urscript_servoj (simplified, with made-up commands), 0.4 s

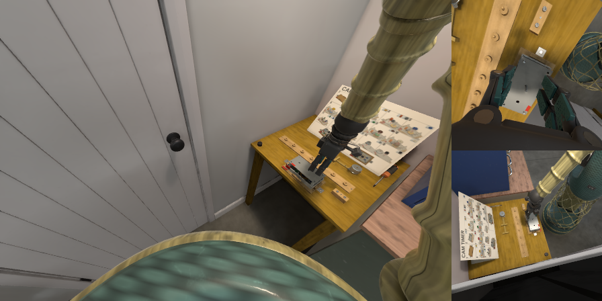R joints 148 -9 -17 124 32 -30 90, 599 -312 902, 0 -1 -100, -78 63 -1, 55. Torso joints 563. Camera 129 15 1413, 69 12 -72, 18 -98 0
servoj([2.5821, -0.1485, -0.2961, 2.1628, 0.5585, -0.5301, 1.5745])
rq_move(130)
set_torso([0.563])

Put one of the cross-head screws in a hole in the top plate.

servoj([2.6043, 0.0301, -0.3608, 2.2350, 0.3460, -0.4054, 1.2310])
rq_move(222)
